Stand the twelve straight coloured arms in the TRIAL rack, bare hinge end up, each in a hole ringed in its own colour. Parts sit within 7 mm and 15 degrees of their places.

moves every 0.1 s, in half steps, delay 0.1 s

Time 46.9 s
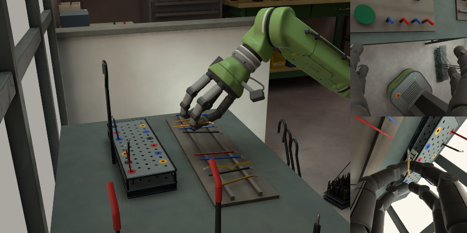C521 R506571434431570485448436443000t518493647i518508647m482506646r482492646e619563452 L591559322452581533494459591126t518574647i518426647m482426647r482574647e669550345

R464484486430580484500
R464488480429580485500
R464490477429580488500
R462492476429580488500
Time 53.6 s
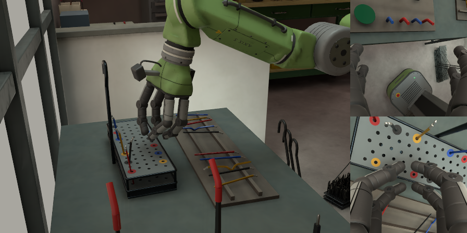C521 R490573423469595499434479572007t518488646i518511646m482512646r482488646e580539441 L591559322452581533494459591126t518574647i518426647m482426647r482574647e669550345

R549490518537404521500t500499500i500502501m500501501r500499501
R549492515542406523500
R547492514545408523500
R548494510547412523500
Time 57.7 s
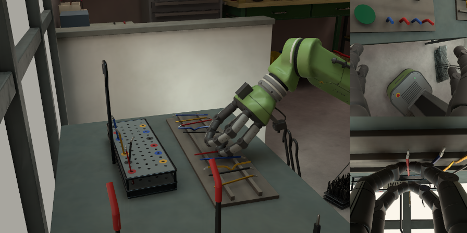C521 R520585430429568483523500403000t518491647i518508647m482507647r482493646e634573453 L591559322452581533494459591126t518574647i518426647m482426647r482574647e669551344

hold
hold
R499488501496504499500
R496476504489508498500
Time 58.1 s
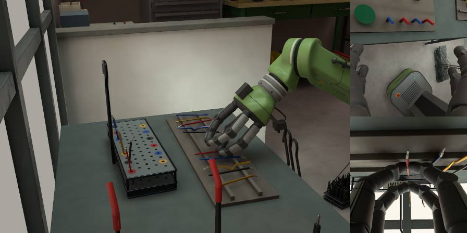C521 R520585430429568483523500403000t518492646i518507647m482506646r482493646e634573453 L591559322452581533494459591126t518574647i518426647m482426647r482574647e669551344

R483458512480516495500
R471448519470526491500
R457446528451544485500
R450456536433558478500
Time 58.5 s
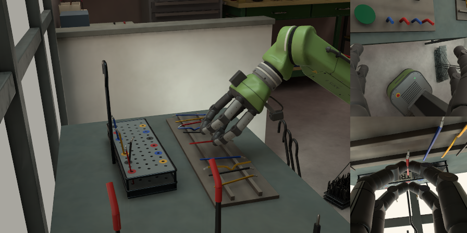C521 R517578432430569482511486402000t518492646i518507647m482506646r482493646e628571453 L591559322452581533494459591126t518574647i518426647m482426647r482574647e669551344

R445464539423566474500
R445470539421570473500
R446476537424572473500
R446480534426572471500
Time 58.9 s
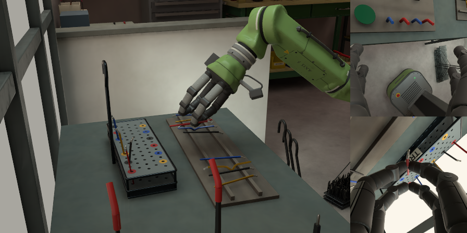C521 R505571439433571477465443426000t518492646i518507647m482506646r482493646e614566455 L591559322452581533494459591126t518574647i518426647m482426647r482574647e669551344

R446484531424570470500e437472518 Le499496499
R446486529425572468500e441470516
R447490524427572467500e445466514
R447492521428572465500e448462517
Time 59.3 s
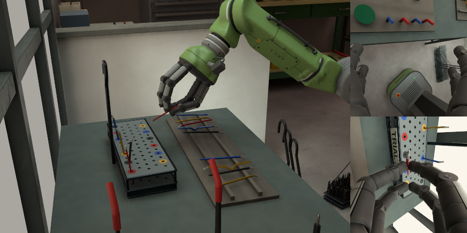C521 R494568445436572473428432489000t518492646i518507647m482506646r482493646e601560458 L591559322452581533494459591126t518574647i518426647m482426647r482574647e669551345

R447494519430572464500e447462513
R445494514432572464500e447460513
R446498507437570465500
R451502503442564468500
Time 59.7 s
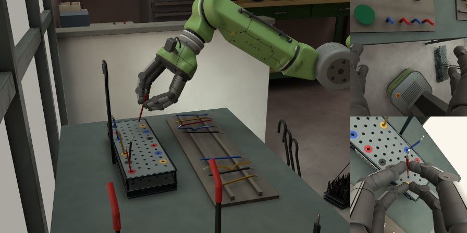C521 R482567449440573468425463556000t518492646i518507647m482506646r482493646e590551461 L591559322452581533494459591126t518574647i518426647m482426647r482574647e669550345

R465506500457548476500
R480506495473528485500
R494502495489514495500
hold
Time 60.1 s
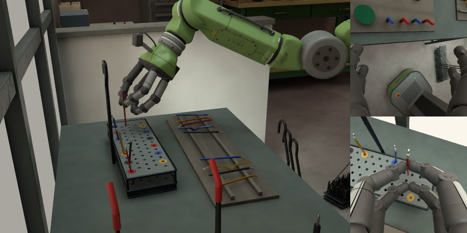C521 R474569449442574465446498584000t518492646i518507647m482506646r482493646e583545462 L591559322452581533494459591126t518574647i518426647m482426647r482574647e669550345

R504498498500500500500
R503498500
hold
R500498500
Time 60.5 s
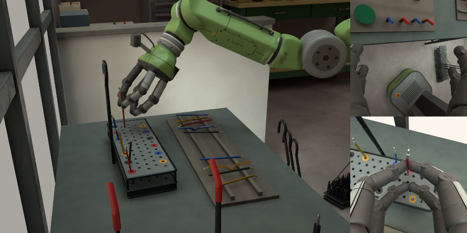C521 R473569448442574465448500586000t518492646i518507647m482506646r482493646e583545462 L591559322452581533494459591126t518574647i518426647m482426647r482574647e669550345

R489500498501500501500
R479504494503500503500
R479506494
R487506496
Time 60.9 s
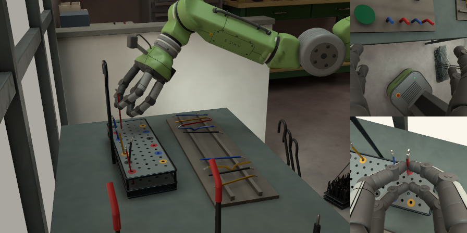C521 R471569448442574465448499585000t518492646i518507647m482506646r482493646e581543462 L591559322452581533494459591126t518574647i518426647m482426647r482574647e669550345

R496508499501500501500
R503512500
R504516501
R504520501501500499500
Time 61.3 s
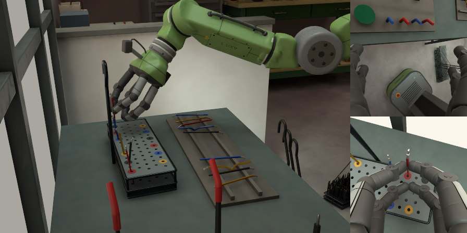C521 R468572447442574466448498585000t518492646i518507647m482506646r482493646e580543462 L591559322452581533494459591126t518574647i518426647m482426647r482574647e669550345

R504518501507500490500
R507512501512500481500
R507502501509502484500
R507498501
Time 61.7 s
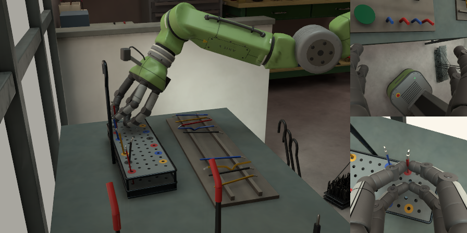C521 R469576448447579469448498585000t518492646i518507647m482506646r482493646e578541461 L591559322452581533494459591126t518574647i518426647m482426647r482574647e669550345

hold
hold
R503496500
hold
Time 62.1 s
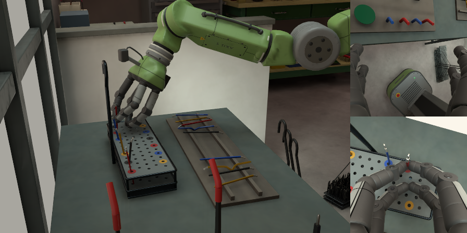C521 R470576448449581471448498586000t518492646i518507647m482506646r482493646e578540461 L591559322452581533494459591126t518574647i518426647m482426647r482574647e669550345

R501498499501500499500
R501496499505498491500
R503496500511498483500
R503498500515500478500
